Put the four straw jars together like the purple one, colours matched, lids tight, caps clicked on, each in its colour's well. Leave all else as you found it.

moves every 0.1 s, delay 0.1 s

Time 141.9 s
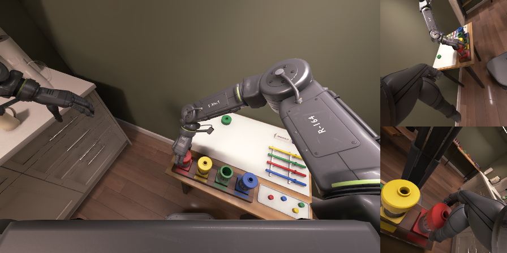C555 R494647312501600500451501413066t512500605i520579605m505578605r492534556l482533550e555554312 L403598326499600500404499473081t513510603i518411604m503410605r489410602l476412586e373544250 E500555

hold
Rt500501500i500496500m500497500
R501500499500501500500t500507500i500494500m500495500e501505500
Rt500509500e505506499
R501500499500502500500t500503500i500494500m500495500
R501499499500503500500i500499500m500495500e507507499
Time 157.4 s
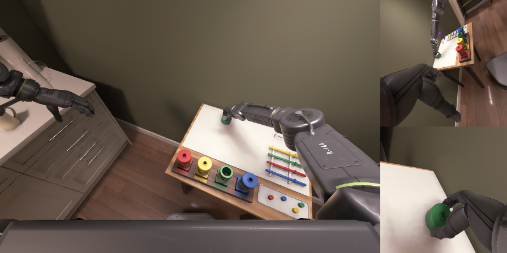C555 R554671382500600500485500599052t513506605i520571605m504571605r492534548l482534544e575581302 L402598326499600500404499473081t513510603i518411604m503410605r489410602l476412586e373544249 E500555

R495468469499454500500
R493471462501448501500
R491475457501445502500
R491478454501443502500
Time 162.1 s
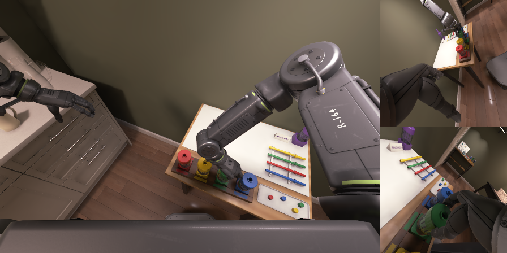C555 R537644296501600501591499459052t512506604i520571605m505571605r491536547l482535543e562546312 L403598326499600500404499473081t513510603i518411604m503410605r489410602l476412586e373543250 E500555

hold
R501502499
hold
hold
R501501499500510500500e502500500
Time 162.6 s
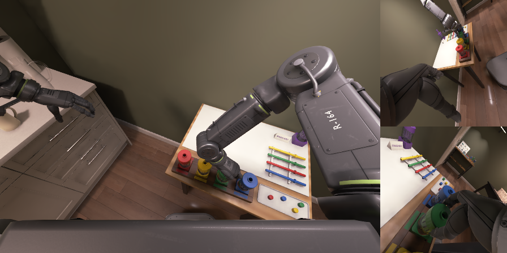C555 R537646296501600501591499459052t512506604i520571605m505570605r491536547l482535543e562548312 L403598326499600500404499473081t513510603i518411604m503410605r489410602l476412586e373543250 E500555

R501501499500522500500 Le500503501
R501501499500541500500
R501501499500557500500e537511494
R501501499500568500500
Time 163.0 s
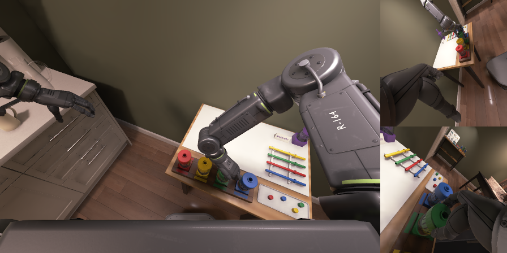C555 R537646296502600501578499437052t511506604i520571606m505570605r491536547l482535543e565548312 L403598326499600500404499473081t513510603i518411604m503410605r489410602l476412586e373544250 E500555

R501501499500574501500e560516482
R501501499500576501500e570524473
R501501500500577501500e574531464
R502501500500577500500
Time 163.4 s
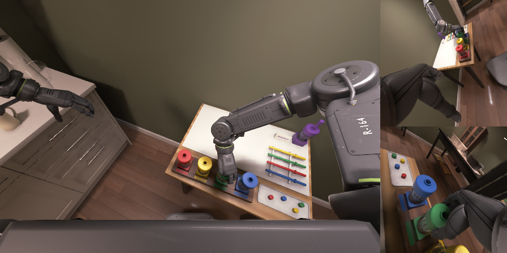C555 R537646296501600500512500401052t511506604i520570606m505570605r491536547l482535543e581552307 L403598326499600500404499473081t513510603i518411604m503410605r489410602l476412586e373544250 E500555

R502502500500577500500
R502502500500577500500e560514451
R502502500500577501500t504538491i498479496m501481495
R502502500500577501500e550512445
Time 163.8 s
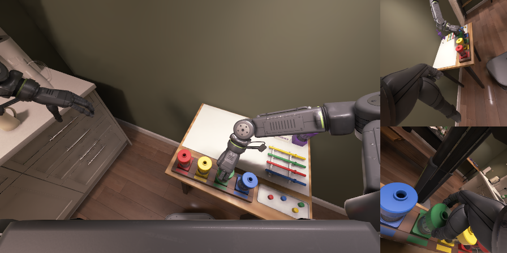C555 R537646296501600499436500423052t511506604i520570605m505571605r491536547l482535543e602559295 L402598326499600500404499473081t513510603i518411604m503410605r489410602l476412586e373544250 E500555

R502502500500577501500e543512445
R502502500500574501500e537519443
R501502499500571502500e530528441
R502502498501569502500t506538491m499481496
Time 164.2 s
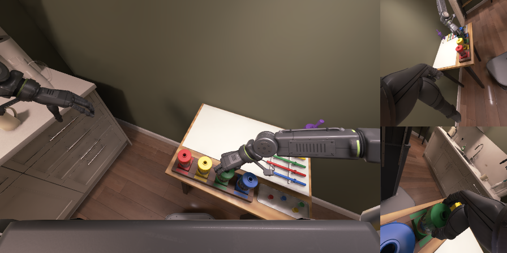C555 R537647296501600499400501493052t511506604i520570605m506571605r491536547l482535543e616562279 L402598327499600500404499473081t513510603i518411604m503410605r489410602l476412586e373544250 E500555

R503502499501568501500
R503502499501569501500
R502502500502573501500
R502501501503568501500
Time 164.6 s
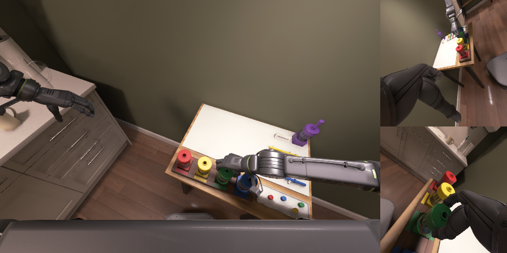C555 R537647296500600498415501552052t510506604i520570605m505571605r491536547l482535543e622573263 L402598327499600500404499473081t513510603i518411604m503410605r489410602l476412586e373544250 E500555

R502501500503553501500t505538491i498480497
R502501500502536501500
R502501500501524501500
R502501500501519500500
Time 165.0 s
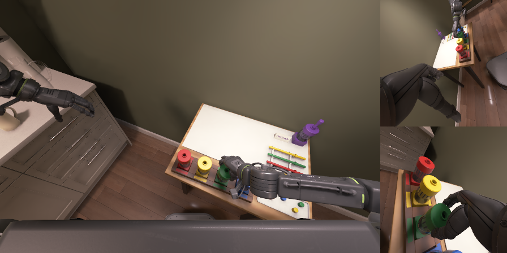C555 R537647296498600500463499593052t512506604i520570605m505571605r491536547l482535543e619584258 L402598327499600500404499473081t513510603i518411604m503410605r489410602l476412586e373544250 E500555

R501501499501517500500
R501502499500516500500
R501502499500516500500
R499501499500515500500e488520497
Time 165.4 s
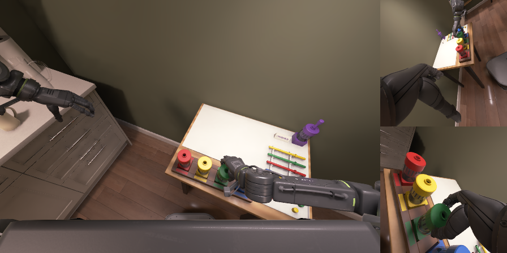C555 R537647297498600501478499598052t512506604i520570605m506570605r491536547l482535543e617588258 L402598327499600500404499473081t513510603i518411604m503410605r489410602l476412586e373544250 E500555

R496500500501515500500t502538491e483539470
R501501499501513500500e480543454
R503502498500510500500
R505502498500506499500
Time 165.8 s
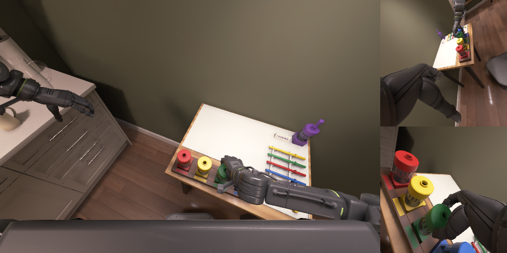C555 R536646297498600501494499600052t509506604i520570605m506571605r491536547l482535543e612597252 L402598327499600500404499473081t513510603i518411604m503410605r489410602l476412586e373544250 E500555

hold
Rt506538491m499481495
hold
hold
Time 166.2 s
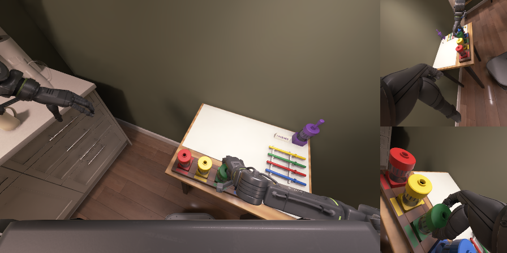C555 R537646297499600501498499600052t510506604i520570605m505571605r491536547l482535543e610601247 L402598327499600500404499473081t513510603i518411604m503410605r489410602l476412586e373544250 E500555

Rt502520498i499490499m500490498
R502502499500499500500t499500500i501500500m501500500
R502502499500498500500t499499500i500501500m501501500
R502501499500497500500t499499500i500501500m500502500
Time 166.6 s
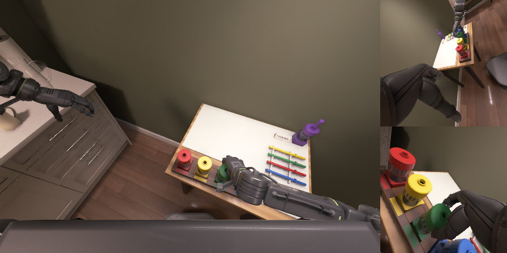C555 R537646297499600501498499600054t511504604i520571605m505572605r491536547l482535543e610601247 L402598327499600500404499473081t513510603i518411604m503410605r489410602l476412586e373544250 E500555

R501501498500495500500t499499500i500502500m500502500
R501500498500490500500t499498499i500503500m500503500
R501500499500471500500t500493499i500508500m500508500r500499503l500499503
R501500499500450500500t502495500
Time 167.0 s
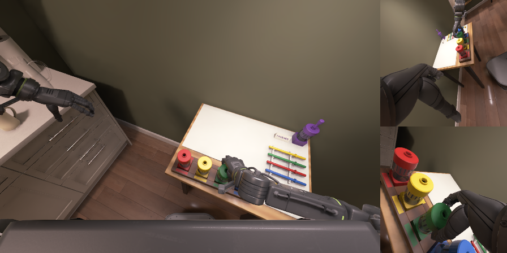C555 R537647296499600501491499600059t510503604i520574605m505574605r491536547l482535543e611600247 L402598327499600500404499473081t513510603i518411604m503410605r489410602l476412586e373544250 E500555

R501500499500434500500t502497501i500504500m500504500r500498506l501498505
R502499499500426501500t502501501i499500500m500499500l500500503
R502498500500425502500m500499500r500500503
R503497501500426502500i500499500m500499500r500500502l500500501
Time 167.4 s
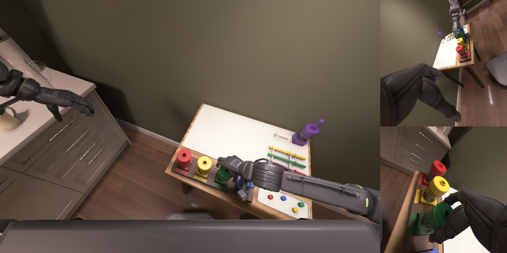C555 R537648295501600499430502571068t512499604i520580605m505579605r491534553l482534547e619586251 L402597327499600500404499473081t513510603i518411604m503410605r489410602l476412586e373544250 E500555

R502496503500426503500r500500502l500500501
R501496503500425503500
R499496502500423503500l500500501
R497496501499421503500r500500501
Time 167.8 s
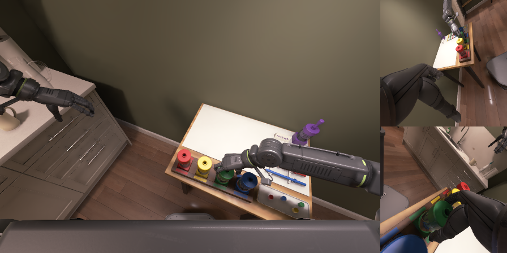C555 R538648296502600499401502511067t512499605i520579605m505579605r491534555l481534548e620577262 L402597327499600500404499473081t513510603i518411604m503410605r489410602l476412586e373544250 E500555

R497496499499420503500e464510553
R497496499498420502500e459500560
R498497499499420501500e453484567
R499497499499420500500e447470571
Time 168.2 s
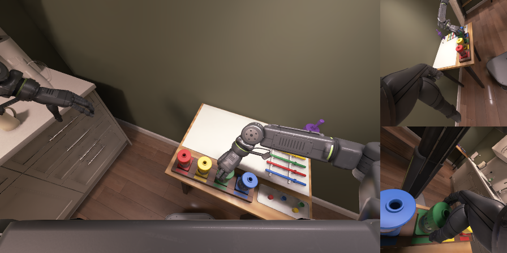C555 R537648296500600499433500426067t512499605i520579605m505579605r491534555l481534549e611580277 L402598326499600500404499473081t513510603i518411604m503410605r489410602l476412586e373544250 E500555

R501498500499420499500e440458570
R502498500500421499500e431450566
R503498500500421499500e425444558
R503498500500421498500e417441549
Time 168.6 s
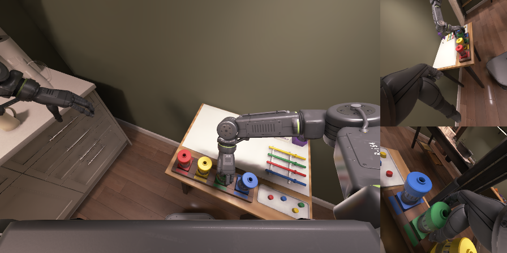C555 R536648296500600500511500401067t512499605i520579605m505579605r491534556l481534549e595570297 L402598326499600500404499473081t513510603i518411604m503410605r489410602l476412586e373544250 E500555

R504498500500421498500e412443538
R505498501500424498500e421455525
R505498501500442498500
R504498500500465498500
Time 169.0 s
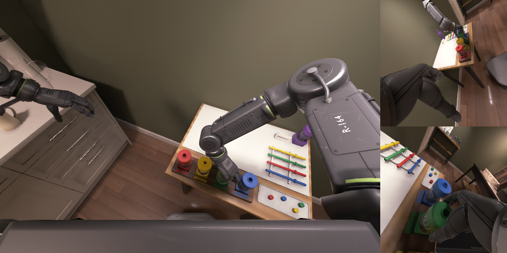C555 R537647296500600501580500440067t512499605i520579605m505579605r491534556l481534549e570553310 L403598326499600500404499473081t513510603i518411604m503410605r489410602l476412586e373544250 E500555

hold
hold
hold
hold
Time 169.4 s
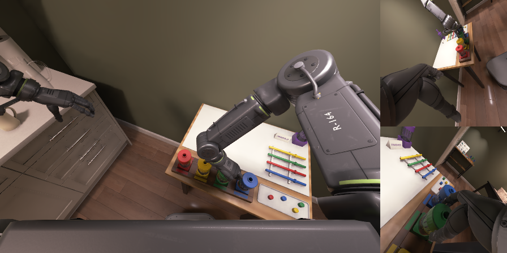C555 R537647296501600501591499458067t512499605i520579605m505579605r491534556l481534549e563550312 L403598326499600500404499473081t513510603i518411604m503410605r489410602l476412586e373544250 E500555

Rt500502500i500497500m500497500l501499501
R500500499500501500500t500508500i500491500m500492500
Rt500512500i500487500m500488500
R501500499500502500500t500511500i500494500m500490500
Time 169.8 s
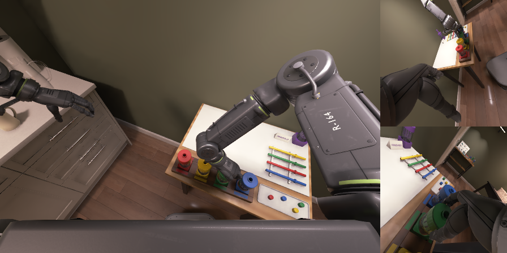C555 R537647296502600501591499458058t512503605i520574605m505574605r491534556l482533550e563550312 L403598326499600500404499473081t513510603i518411604m503410605r489410602l476412586e373544250 E500555

R501500499500503500500t500501500i500499500m500499500
R501500499500507500500t501518499i499492500m500493499r500500499l500500499
R501500499500526500500t503535493i498483498m499485496r500500497l500500498
R501500499500549501500t505546486i498477496m499478494e533507494
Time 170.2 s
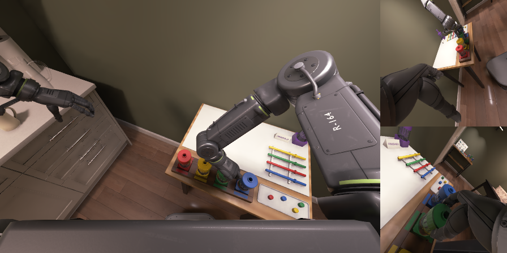C555 R537647296502600501589499454053t512506605i520571605m505572605r492534555l482533550e563550312 L403598326499600500404499473081t513510603i518411604m503410605r489410602l476412586e373544250 E500555

R502501499500567501500t505544487l501500498
R502501499500575501500t505545485i498475495m500476493r500500498l501501498
R501501499500578500500r500500498e563519477
R501501499500580500500t504544485r500500498l500500498e569525468
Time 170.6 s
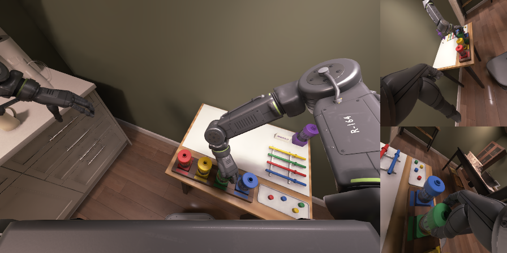C555 R537647296501600500541500409051t512508605i521570605m505572605r492534552l482533547e575553309 L403598326499600500404499473081t513510603i518411604m503410605r489410602l476412586e373544250 E500555

R501501499500580500500t504542487m499477494r500500498l500500498e573529458
R502502500500580501500t503539489i497478496m499479495r500500498
R502502500500580501500t503534492i497481497m499482496r500500498l500500498
R502502500500580501500t503530494i497483498m500484497r500501498
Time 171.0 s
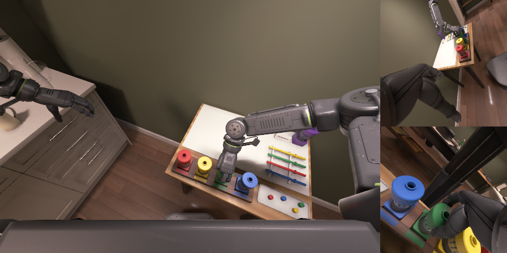C555 R537647296501600499458500409051t512507605i521570605m505572605r492534550l482534545e596560299 L402598326499600500404499473081t513510603i518411604m503410605r489410602l476412586e373544250 E500555

R502502500500579501500t502528495i498484498m500485497l500501498e549504449
R502502500500578501500t502526495i498485498e541507449
R501502500500574501500t502529494i498483498m500484497r500501499e537513447
R501502499500570502500t503538490i498478496m499479495e531526442
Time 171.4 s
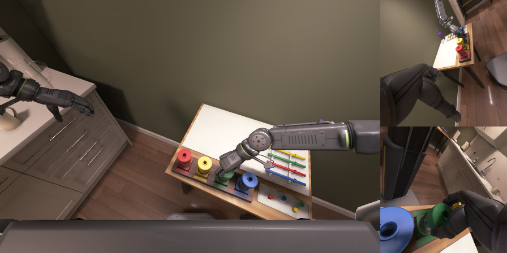C555 R537648296501600499404501471052t513507605i521571605m505572605r492535548l482535543e613562284 L402598327499600500404499473081t513510603i518411604m503410605r489410602l476412586e373544250 E500555

R501502499501566502500t504543487i497475496m499476494
R501502499501566501500t504544486i497475495r500501499
R502502500502567500500
R502502500502572500500
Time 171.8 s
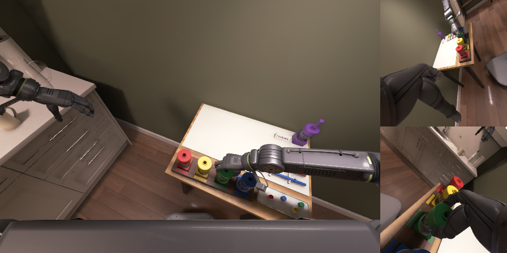C555 R537648296500600497408501540051t512508604i520571605m505572605r492536547l482535543e621570267 L402598327499600500404499473081t513510603i518411604m503410605r489410602l476412586e373544250 E500555

R502502501503575500500
R502502501503570501500t505541488i498476496m500477495
R503502501503560501500t504539489i498478496m500479495
R503502500502547501500t503536491i498479497m500480496
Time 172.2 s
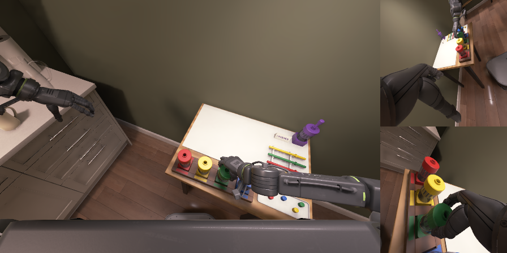C555 R537648296499600499460500592051t512508605i520571605m505572605r492536547l482535543e620583259 L403598327499600500404499473081t513510603i518411604m503410605r489410602l476412586e373544251 E500555

R502502500501535500500t503533492i498481497m500482496e479536492
R502503500501522499500t506531494i497483498m499482497
R503503499t511530495i497484498m498483497
Rt514529495i496486498
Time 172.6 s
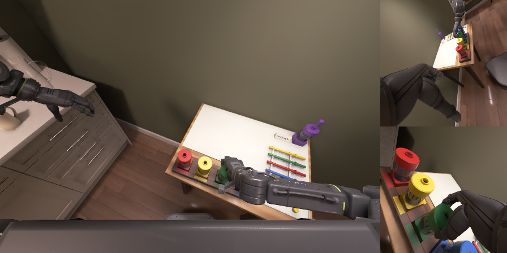C555 R537648297498600501494499600051t504507604i522569605m507572605r492536547l482535543e614593257 L403598327499600500404499473081t513510603i518411604m503410605r489410602l476412586e374544251 E500555

Rt516529495m498484497
Rt516531495m498483497
Rt516538491i496482497m497479495
Rt513532494i497485498m498483497
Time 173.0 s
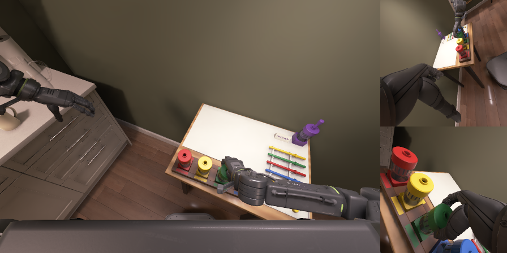C555 R537648297498600502496498600051t506507604i522569605m507572605r492536547l482535543e613595256 L403598327499600500404499473081t513510603i518411604m503410605r489410602l476412586e373544251 E500555

Rt504511500i499495500m499494500
Rt500499500i500501500m500501500
Rt500499500i499502500m500501500
Rt500498500i499502500m500502500
Rt500499500i499502500m500502500
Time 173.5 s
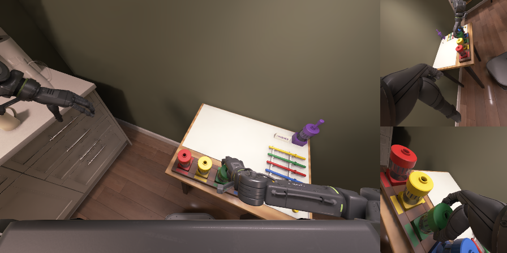C555 R537648296499600501497499600055t506504604i523571605m507574605r492536547l482535543e613595256 L403598327499600500404499473081t513510603i518411604m503410605r489410602l476412586e373544251 E500555

R499498499500500500500t501494500i499505500m500506500r500499501l500500501e498505494
R498492499500499501500t504491500i499510500m499511500r500498503l501498502e494515476
R493485500501498502500t505488500i499514500m498514500r500498505l500499504e480537445
R495480500501499501500t505491500i499512500r500500504l500499503e457555413
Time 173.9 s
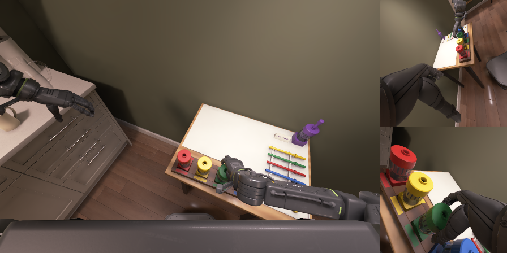C555 R537648296499600501497499600066t507499604i522576605m507579605r492535548l482534543e612597254 L402598327499600500404499473081t513510603i518411604m503410605r489410602l476412586e373544250 E500555

R502480499501501500500m499505500r500500503e429562393
R510484498500503498500t502499500i499501500m499500500l500500503e414553397
R513491497r500500502e428534424
Re454516457
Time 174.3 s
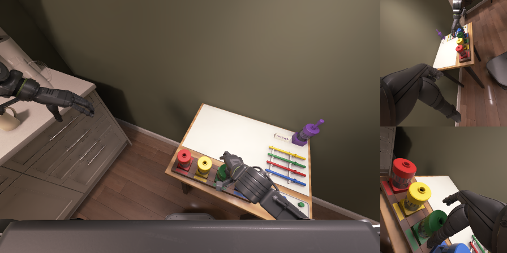C555 R535641297497600501496499600081t512491604i520587605m505589605r492534553l482533547e596614227 L402598327499600500404499473081t513510603i518411604m503410605r489410602l476412586e373544250 E500555

Rr500500502l500500501
Rl500500501
R502500500r500499502
Rl501500501
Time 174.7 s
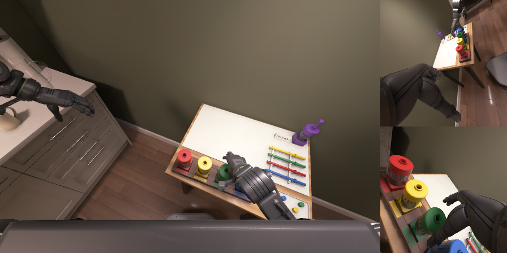C555 R537641297498600501498499600081t512491604i520588605m505588605r492534555l482533549e585618216 L402598327499600500404499473081t513510603i518411604m503410605r489410602l476412586e373544251 E500555

hold
R500499499500499500500
R500497503500494500500
R499495507500486500500
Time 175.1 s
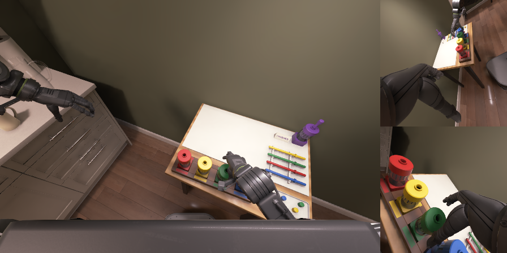C555 R537641297499600501497499600081t512491604i520588605m505588605r492533556l482533550e585618216 L402598327499600500404499473081t513510603i518411604m503410605r489410602l476412586e373544251 E500555

R498492512500477500500
R498490515500471500500
R497488518500467500500
R497487518500466501500e539480546
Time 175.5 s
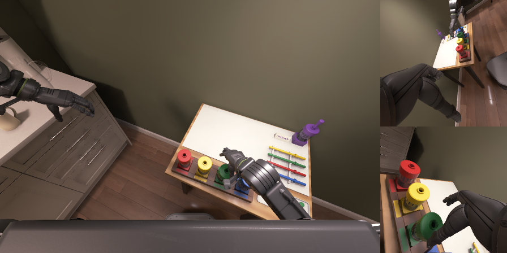C555 R536639300499600501474499597081t512491604i520588605m505588605r492533556l482533550e591616223 L402598327499600500404499473081t513510603i518411604m503410605r489410602l476412586e373544251 E500555

R497488516500469501500e539475545
R498491512500475501500e532476538
R499494508500484501500
hold
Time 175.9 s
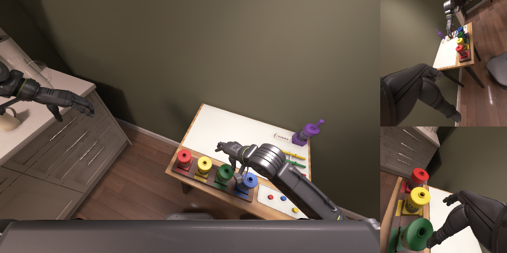C555 R535635305499600500445499584081t512491604i520588605m505588605r492533556l482533550e602610236 L402598327499600500404499473081t513510603i518411604m503410605r489410602l476412586e373544250 E500555

hold
hold
R501499499
hold
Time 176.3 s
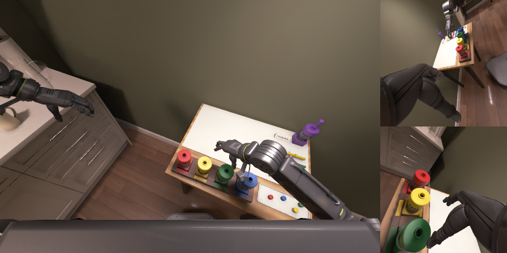C555 R534635306498600500441499581081t512491604i520588605m505588605r492533556l482533550e604608239 L402598327499600500404499473081t513510603i518411604m503410605r489410602l476412586e373544250 E500555

hold
B494495493
B482487479
B469478463
B459472452
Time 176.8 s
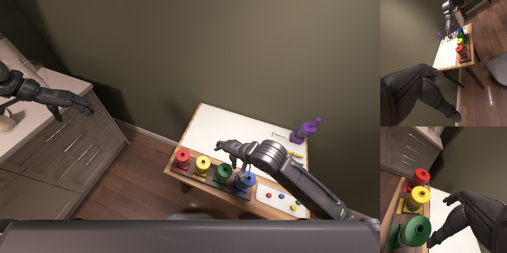C555 R535635305499600499441500581081t512491604i520588605m505588605r492533556l482533550e607607237 L403599326500600500404500473081t513510603i518411604m503410605r489410602l476412586e375544248 E500555

B455468448
B456469449
B462473456
B473481468
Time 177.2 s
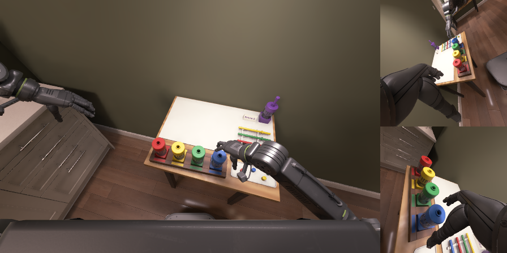C555 R534635306498600500441498581081t512491604i520588605m505588605r492533556l482533550e603608240 L402597326499600501404499473081t513510603i518411604m503410605r489410602l476412586e371544251 E500555

B487491484
L494503504500500499500
hold
hold
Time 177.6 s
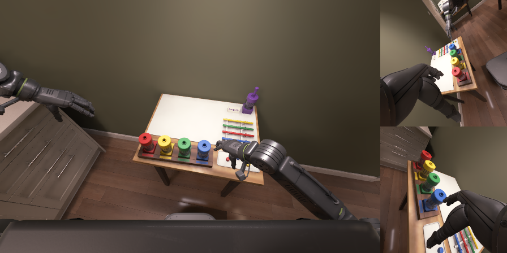C555 R534635307498600500441498581081t512491604i520588605m505588605r492533556l482533550e603608241 L402597327499600500404499473081t513510603i518411604m503410605r489410602l476412586e372544252 E500555

hold
hold
L504497495
hold
